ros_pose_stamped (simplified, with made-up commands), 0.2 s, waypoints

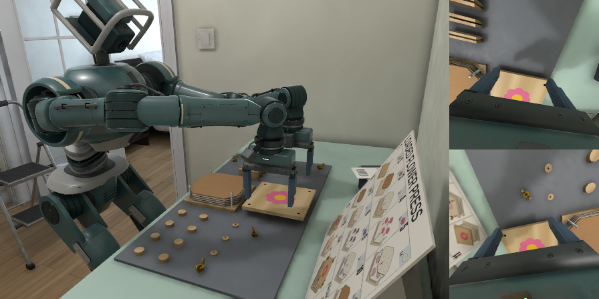R 591 -107 848, -1 0 -100, -100 0 1, 96. L 591 91 845, -1 1 -100, 100 -1 -1, 96. Base. Camera 817 -813 1232, -41 85 -33, 91 42 -4
right_pose: {position: {x: 0.5914, y: -0.1075, z: 0.8477}, orientation: {x: 0.707, y: -0.708, z: -0.002, w: 0.002}}
right_gripper: {position: 0.0961}
left_pose: {position: {x: 0.5909, y: 0.0907, z: 0.8449}, orientation: {x: -0.710, y: -0.704, z: -0.002, w: 0.008}}
left_gripper: {position: 0.0962}
base: {forward: 0.0000, left: 0.0000, turn_left: 0.000}

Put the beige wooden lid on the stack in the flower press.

right_pose: {position: {x: 0.5920, y: -0.1070, z: 0.8412}, orientation: {x: 0.709, y: -0.705, z: -0.003, w: -0.001}}
left_pose: {position: {x: 0.5914, y: 0.0907, z: 0.8390}, orientation: {x: -0.710, y: -0.704, z: -0.008, w: 0.003}}
